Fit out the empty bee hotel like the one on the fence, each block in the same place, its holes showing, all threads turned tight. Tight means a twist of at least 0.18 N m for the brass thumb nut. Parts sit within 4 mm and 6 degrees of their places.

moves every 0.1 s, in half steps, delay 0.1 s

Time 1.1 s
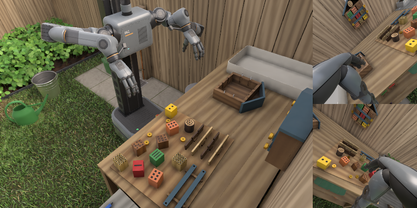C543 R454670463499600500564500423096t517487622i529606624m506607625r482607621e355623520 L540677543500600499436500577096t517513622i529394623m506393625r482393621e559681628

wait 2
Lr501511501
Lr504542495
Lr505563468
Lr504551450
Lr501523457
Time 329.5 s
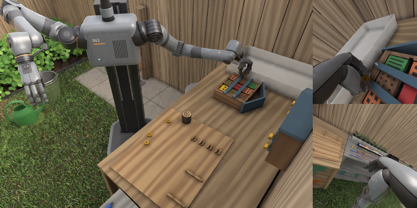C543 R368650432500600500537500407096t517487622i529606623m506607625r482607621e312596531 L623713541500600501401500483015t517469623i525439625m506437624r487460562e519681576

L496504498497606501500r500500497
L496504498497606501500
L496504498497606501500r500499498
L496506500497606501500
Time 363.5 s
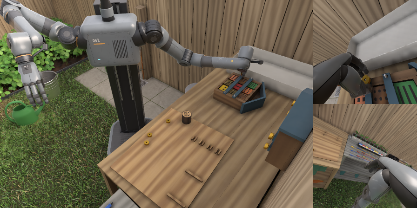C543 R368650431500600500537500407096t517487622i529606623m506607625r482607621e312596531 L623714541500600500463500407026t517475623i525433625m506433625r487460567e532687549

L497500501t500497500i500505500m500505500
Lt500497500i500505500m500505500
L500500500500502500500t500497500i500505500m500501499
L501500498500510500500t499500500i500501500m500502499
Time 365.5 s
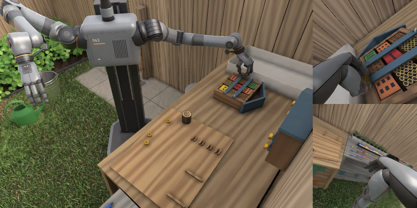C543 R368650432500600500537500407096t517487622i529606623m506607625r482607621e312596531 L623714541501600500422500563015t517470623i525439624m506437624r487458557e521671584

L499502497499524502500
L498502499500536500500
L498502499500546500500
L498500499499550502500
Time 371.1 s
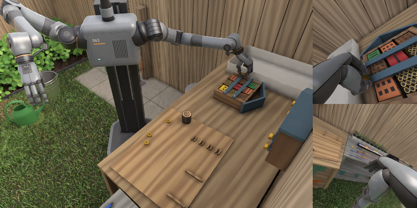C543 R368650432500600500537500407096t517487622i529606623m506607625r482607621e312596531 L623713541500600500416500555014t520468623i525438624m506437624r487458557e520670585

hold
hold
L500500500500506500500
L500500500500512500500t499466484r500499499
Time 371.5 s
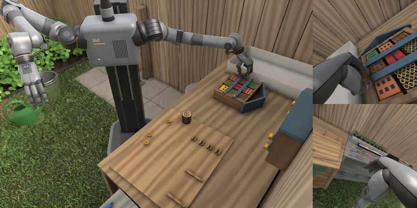C543 R368650432500600500537500407096t517487622i529606623m506607625r482607621e312596531 L623713541501600500419500558014t520468623i525438624m506437624r487458557e520670585

L498500499500520500500
L498500499499524502500
L500500500500526500500
L500498500500524500500t498466484i499515494m500519491
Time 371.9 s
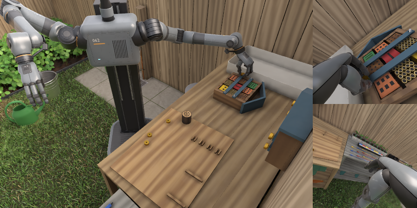C543 R368650431500600500537500407096t517487622i529606623m506607625r482607621e312596531 L623714541500600500429500570012t520468623i525441623m506437624r486457556e522668585

L501498503500516500500
hold
Li499512495m500520490
hold
Lt498474489i499509497m500515493
Lt499491497i500503499m500506498
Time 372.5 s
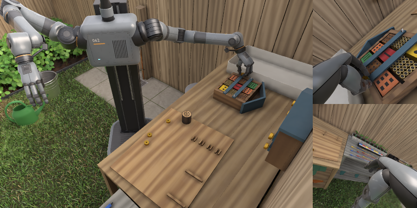C543 R368650431500600500537500407096t517487622i529606623m506607625r482607621e312596531 L623713541500600500434500575013t520468623i525440624m506436625r486457556e523667585

L502500501500500500500t500501500i500499500m500499500
L502500501500496500500t500501500i500499500m500499500
L502500501500490500500t499501500i500499500m500498500
L504498502500488500500t499501500i500498500m500498500
L504498502500482500500t499506500i501494500m500495500r500501502
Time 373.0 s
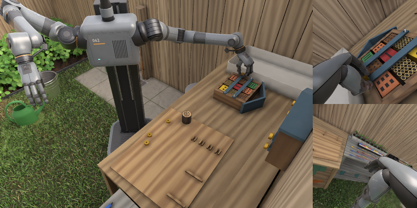C543 R368650431500600500537500407096t517487622i529606623m506607625r482607621e312596531 L623713541500600500429500571019t521471623i525437624m506434625r486457556e523668585

L503500504502452501500t497509500i501490501m500494500r500501505
L502502501502422501500t496509500m500496500r500501506
L501500498500408500500t497504500i500496501r500501505e479546480
L501500498500412500500t499500500r500501505
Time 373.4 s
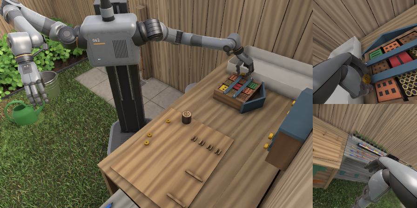C543 R368650432500600500537500407096t517487622i529606623m506607625r482607621e312596531 L623713542500600500404500528035t517480624i526428625m506428625r487458562e518673584

L502500496501444498500r500501504
L501500498501478498500r500501503
hold
Lr500500501
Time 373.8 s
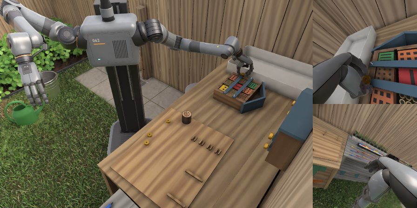C543 R368650431500600500537500407096t517487622i529606623m506607625r482607621e312596531 L624713542500600500400500503034t517478624i526428625m506428625r487460566e518678581

L500500500
hold
Lt500495500i499506500m500506500
L499502497500502500500
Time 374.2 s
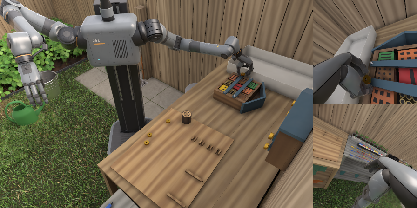C543 R368650431500600500537500407096t517487622i529606623m506607625r482607621e312596531 L624713541500600500400500504031t517477624i526430625m506430625r487460567e518677581

Lt500495500i499507500m500506500
L498500499t500496500i499507500m500506500
L498500499500502500500t500499500i499507500m500506500
Lt500501500i500502499m500503499
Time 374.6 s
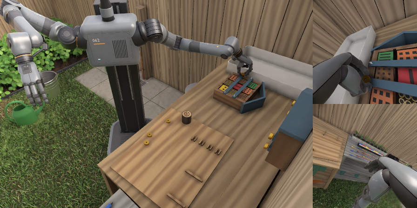C543 R368650432500600500537500407096t517487622i529606623m506607625r482607621e312596531 L623713541500600500400500505020t517473624i525437626m506436625r487460567e518678581

Lt501486497i499508497m500507497r500500499
Lt503472490i499515494m500512493r500500497
L497500501500504500500t505462483i498520492m500517491
L499498502500506500500t505464484r500500497
L500498500500512500500i498521492m500518491r500500497
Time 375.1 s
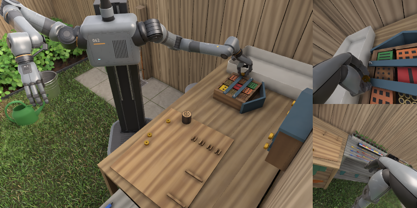C543 R368650431500600500537500407096t517487622i529606623m506607625r482607621e312596531 L623714541500600500400500507016t517470623i525438625m506438624r487460564e518677581

L500498500500520500500r500500497
L500498500500526500500t505465484r500500497
L498498499500528500500
L498498499500528500500r500499497
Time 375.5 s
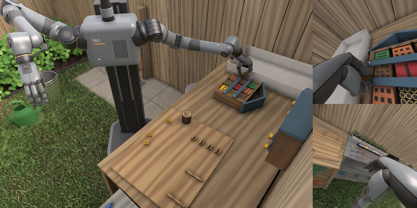C543 R368650432500600500537500407096t517487622i529606623m506607625r482607621e312596531 L623714541500600500402500520015t518470623i525439625m506438624r487459561e518675583

L498498499499528502500
L498498499499530502500
L496500498500530500500t500466484i498522491m500517492r500499498
L497498496500528500500
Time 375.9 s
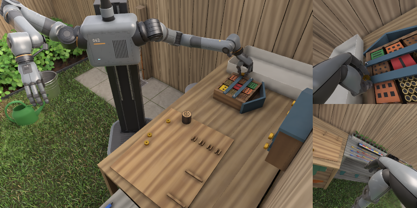C543 R368650432500600500537500407096t517487622i529606623m506607625r482607621e312596531 L623714542500600500409500542014t521469623i525438625m506440624r487458558e519671585

L497498496500528500500
L496498495498524499500e506498497
hold
Lt497466485r500499500
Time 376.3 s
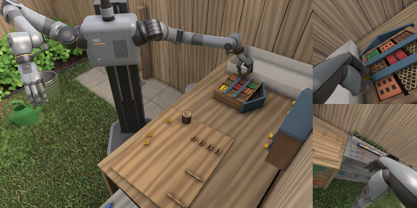C543 R368650432500600500538500407096t517487622i529606623m506607625r482607621e312596531 L624714542501600500418501557014t521469623i525438625m506440624r486458556e520670585

hold
hold
L498498499500500500500
hold
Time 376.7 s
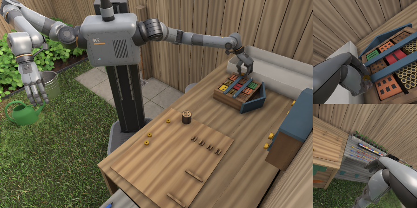C543 R368650432500600500537500407096t517487622i529606623m506607625r482607621e312596531 L624714542501600500418501557014t520469623i525438625m506440624r486457556e520670585

hold
hold
L498500499500500500500t497466484m500515493
hold
hold
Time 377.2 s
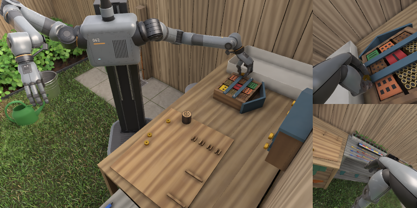C543 R368650432500600500537500407096t517487622i529606623m506607625r482607621e312596531 L624714542501600500417501556014t519470623i525438625m506440624r486457556e520670585

hold
L500500500500500500500
hold
hold
hold
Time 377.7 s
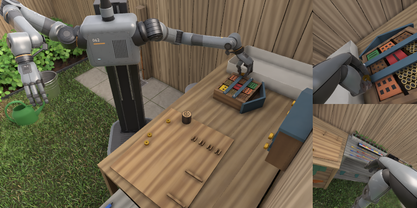C543 R368650432500600500537500407096t517487622i529606623m506607625r482607621e312596531 L623714542501600500417501555014t518470623i525438625m506440624r486457556e520670585

Lt498473489i499518493m500512494
L499498497502504501500t498489497i500507498m500505498
L496498495501506503500t500501500i500499500m500499500
L496498495499506502500t500501500i500499500m500499500
L496498495500504500500t500501500i500499500m500498500
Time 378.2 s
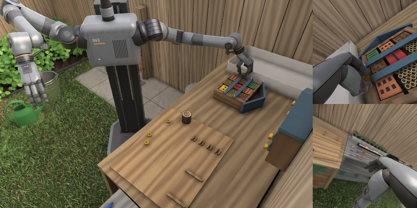C543 R368650432500600500537500407096t517487622i529606623m506607625r482607621e312596531 L623714542500600500418500557018t519472623i525435626m506438625r486457556e520670585

Lt500502500i500499500m500498500
R496502500 L497498494t500505500i500495500m500495500r500501501
Lt499510500i501490499m500490499r500501505
Lt499508500m500488499r500503506
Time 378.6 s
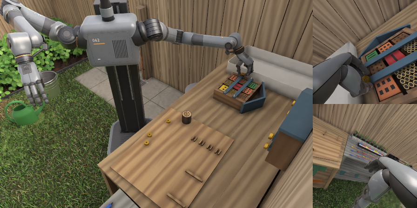C543 R367650432500600500537500407096t517487622i529606623m506607625r482607621e312596531 L623713541500600500418500558026t519475623i525432626m506434625r486457557e520670585

R502498501 L500502504t499505500m500493500r500502507
Lt499501500r500501505
Lm500501500r500500504
L500498500m500501500
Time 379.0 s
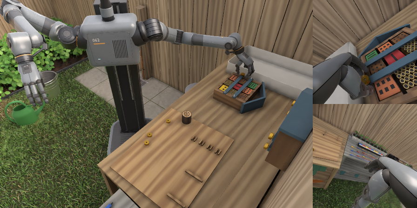C543 R368650432500600500537500407096t517487622i529606623m506607625r482607621e312596532 L623713541500600500418500558040t517481623i526425625m506425624r487460566e520670585

Li500501500
L500496500
L498486495500504500500
L493474487500508500500
L479468466500514500500e499510493
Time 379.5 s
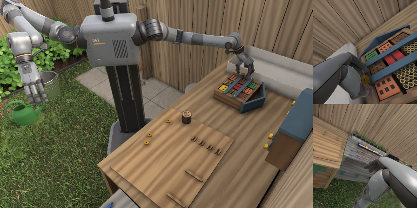C543 R368650432500600500537500407096t517487622i529606623m506607625r482607621e312596531 L623711540500600500420500559039t517481623i526426625m506425624r487460566e521669586

L464470445500518500500e498522486
L453482426500520500500e497518489
L448492414500524500500
L445498408500526500500
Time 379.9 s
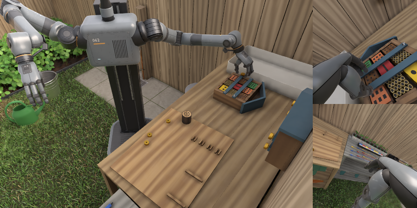C543 R368650432500600500537500407096t517487622i529606623m506607625r482607621e312596531 L615706527501600500428500570039t517481623i526426625m506425624r487460566e520672584

L445498408499526502500
L445498408499524502500
L445500408500524500500
L444500409500526500500
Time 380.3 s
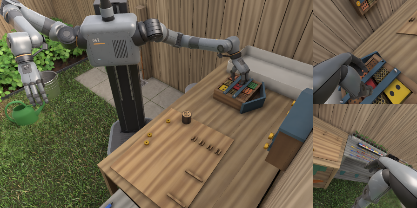C543 R368650432500600500537500407096t517487622i529606623m506607625r482607621e312596531 L603706507500600500443500582039t517481623i526426625m506425624r487460566e522674580

L443500411499526502500
L440498412499524502500
L437498413500524500500
L435498416500524500500
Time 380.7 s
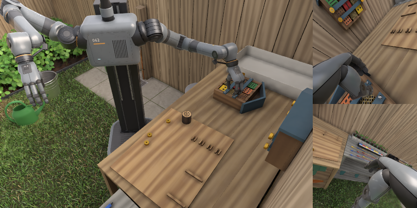C543 R368650432500600500537500407096t517487622i529606623m506607625r482607621e312596531 L592706490500600500457500590039t517481623i526426625m506425624r487460566e525675576

L432500419500526500500
L427500423497526501500
L424500426497524501500
R500500500 L419500430500524500500
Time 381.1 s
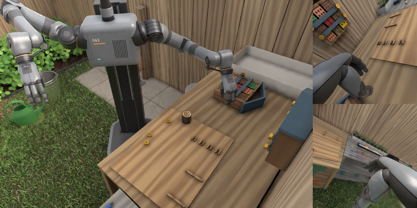C543 R368650432500600500537500407096t517487622i529606623m506607625r482607621e312596531 L576706469500600500477500597039t517481623i526426625m506425624r487460566e531677568

L416498436500524500500
L414498439500526500500
L411500442500526500500
L408500447499524502500
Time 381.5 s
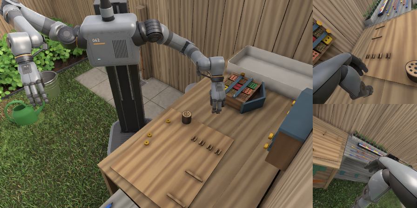C543 R368650432500600500537500407096t517487622i529606623m506607625r482607621e312596531 L557706454501600501496500600039t517481623i526426625m506425624r487460566e535677561

L405500453499524502500
L402500458499524502500
L401498461500526500500
L400498463500526500500
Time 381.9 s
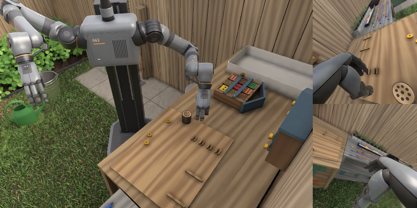C543 R368650432500600500537500407096t517487622i529606623m506607625r482607621e312596531 L537706444500600501514499599039t517481623i526426625m506425624r487460566e539678553

L398500467499524502500
L398500471499524502500
L397498473498526499500
L397500473500526500500
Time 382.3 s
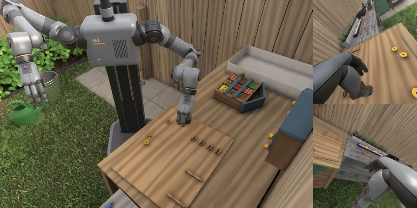C543 R368650432500600500537500407096t517487622i529606623m506607625r482607621e312596531 L514706436500600500533500594039t517481623i526426625m506425624r487460566e541679541

L399500472499524502500
L399500472499524502500
L399502472499524502500
L404516472499524502500
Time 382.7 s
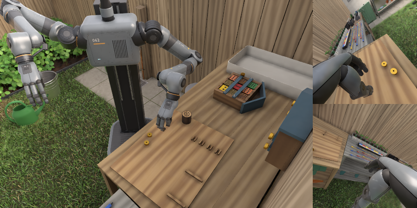C543 R368650432500600500537500407096t517487622i529606623m506607625r482607621e312596531 L492706430501600500550500587039t517481623i526426625m506425624r487460566e540682526

L412534474499524502500
L440558482499518502500
L468576492
L490572497499502502500
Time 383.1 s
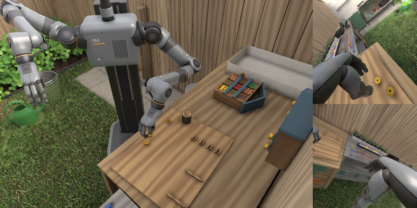C543 R367650431500600500537500407096t517487622i529606623m506607625r482607621e312596531 L476716425500600500562500578039t517481623i526426625m506425624r487460566e535686519

L498556499
L500532500
hold
hold
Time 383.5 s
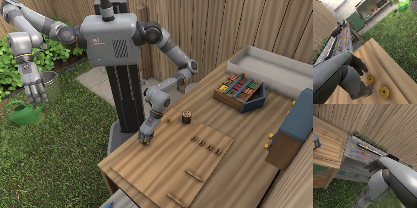C543 R368650432500600500537500407096t517487622i529606623m506607625r482607621e312596531 L475726425500600500563500578039t517481623i526426625m506425624r487460566e533688520

R500500500
hold
L498504499
L495506497
L493508496
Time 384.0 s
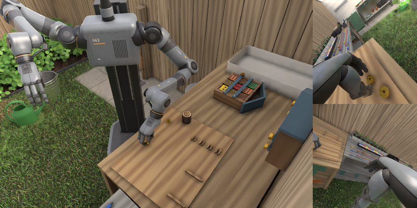C543 R368650432500600500537500407096t517487622i529606623m506607625r482607621e312596531 L475726425500600500563500578039t517481623i526426625m506425624r487460566e533688520

L495508497
L496508500
L496510500
L496510498
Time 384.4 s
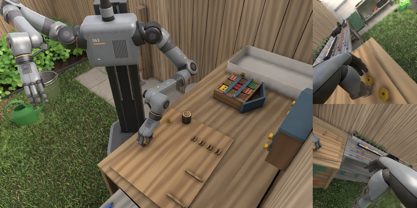C543 R368650432500600500537500407096t517487622i529606623m506607625r482607621e312596531 L473728424500600500563500578039t517481623i526426625m506425624r487460566e532689520

L498510499
L500510500
L500512500
L500510500
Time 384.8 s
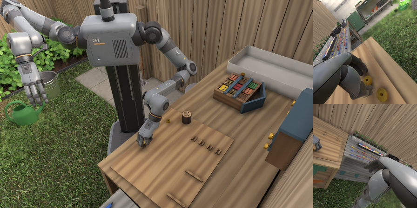C543 R368650432500600500537500407096t517487622i529606623m506607625r482607621e312596531 L473731424500600500563500578039t517481623i526426625m506425624r487460566e532689520

L500508500
hold
hold
hold
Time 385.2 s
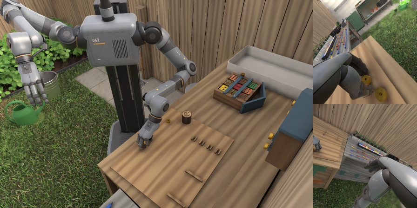C543 R368650432500600500537500407096t517487622i529606623m506607625r482607621e312596531 L473732424500600500563500578039t517481623i526426625m506425624r487460566e531689520

Lt500496500i500505500m500505500
hold
Lt500496500i500505500m500505500
Lt500496500i500505500m500505500
Li500505500m500505500
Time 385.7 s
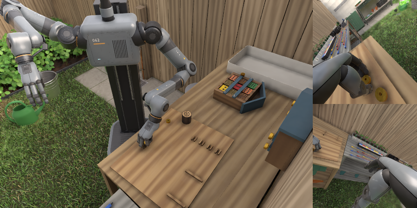C543 R368650432500600500537500407096t517487622i529606623m506607625r482607621e312596531 L473732424500600500563500578028t517476623i525432625m506432624r487460566e531689520

Lt500497500i500505500m500505500
Lt500496500i500505500m500505500
Li500505500m500505500
Lt500501500i500503500m500505500
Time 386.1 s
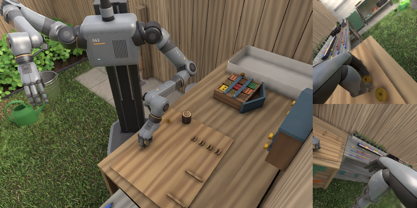C543 R368650432500600500537500407096t517487622i529606623m506607625r482607621e312596531 L473732424500600500563500578020t517474624i525437625m506437625r487460566e531689520

Lt500496499i500502499m500501499
Lt501488497i500504498m500503498r500500498
Lt501482495i500506498m500505497r500500497
Lt501484496
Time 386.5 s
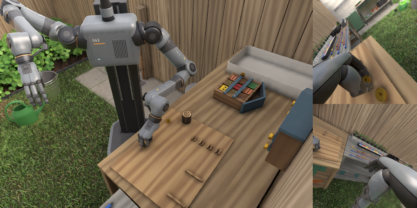C543 R368650432500600500537500407096t517487622i529606623m506607625r482607621e312596531 L473732424500600500563500578017t517472623i525438624m506438624r487460565e531689520

Li499507498m500507497r500500497
Li499508498m500508497r500500497
hold
Lr500500497
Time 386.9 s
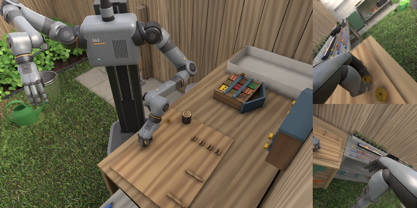C543 R368650432500600500537500407096t517487622i529606623m506607625r482607621e312596531 L473732424500600500563500578017t516471623i525439625m506438624r487460561e531689520

L500492500
L500478500e499500497
L500456500t502486496r500499498e504496493
L499434502e509490487
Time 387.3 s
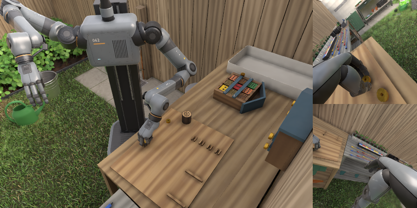C543 R368650432500600500537500407096t517487622i529606623m506607625r482607621e312596531 L473729424500600500563500578017t516472623i525439625m506438624r487460559e531689520

L506418501501498498500
L520408501501490498500r500499499
L540418501500480500500
L564438499500472500500
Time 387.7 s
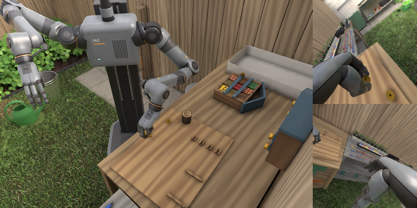C543 R368650431500600500537500407096t517487622i529606623m506607625r482607621e312596531 L477709424500600500556500583017t517472623i525439625m506438624r487458557e535685517

L584464499500466500500
L595484500500464500500
L599496500500464500500
L598500499500464500500
